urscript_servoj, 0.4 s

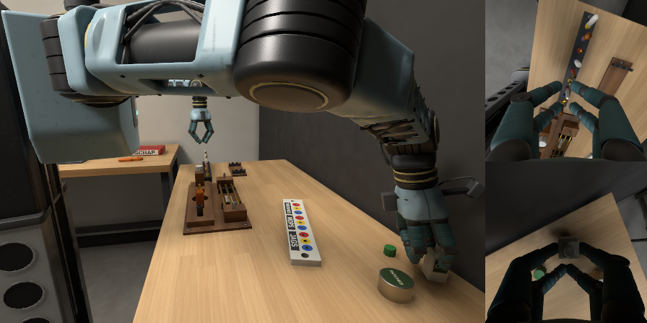R joints 91 60 -110 79 -99 65 -25, 556 -432 43, 18 -16 -97, -66 -75 0, 22, tips 19 -16 130, 19 23 131, -19 6 130, -19 -5 130. L joints 115 86 -113 121 -88 90 35, 384 360 150, 0 0 -100, 100 0 0, 10, tips 19 13 131, 19 -13 130, -19 -13 131, -19 13 131. Torso joints 673. Base. Camera 105 -625 309, 42 87 -25, 90 -43 -1
servoj([1.5796, 1.0428, -1.9130, 1.3709, -1.7328, 1.1284, -0.4402]) # right
rq_move(204) # right
set_thumb([0.019, -0.016, 0.130]) # right
set_index([0.019, 0.023, 0.131]) # right
set_middle([-0.019, 0.006, 0.130]) # right
set_ring([-0.019, -0.005, 0.130]) # right
servoj([2.0027, 1.5067, -1.9804, 2.1131, -1.5401, 1.5761, 0.6033]) # left
rq_move(232) # left
set_thumb([0.019, 0.013, 0.131]) # left
set_index([0.019, -0.013, 0.130]) # left
set_middle([-0.019, -0.013, 0.131]) # left
set_ring([-0.019, 0.013, 0.131]) # left
set_torso([0.673])
set_base([0.000, 0.000, 0.0000])

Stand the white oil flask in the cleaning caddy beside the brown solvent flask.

servoj([1.6420, 1.0917, -1.8941, 1.4878, -1.7437, 1.1992, -0.4554]) # right
rq_move(238) # right
set_thumb([0.019, -0.005, 0.126]) # right
set_index([0.019, 0.003, 0.124]) # right
set_middle([-0.019, -0.011, 0.121]) # right
set_ring([-0.019, 0.012, 0.121]) # right
servoj([2.0029, 1.5084, -1.9802, 2.1146, -1.5404, 1.5763, 0.6030]) # left
set_ring([-0.019, 0.012, 0.131]) # left
